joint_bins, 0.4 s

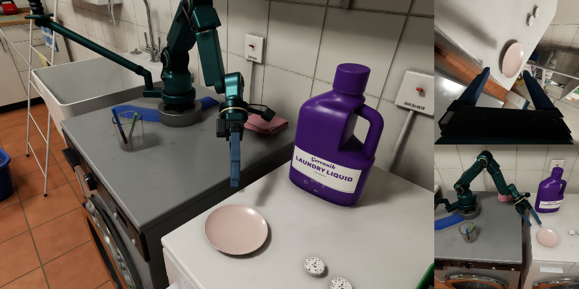R joints -37 38 121 -133 35 -108, 382 203 58, 77 6 -64, 63 4 77, 76. Camera 852 213 448, -84 -9 -54, -10 100 -1

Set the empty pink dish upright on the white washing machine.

123 113 137 141 126 118 255
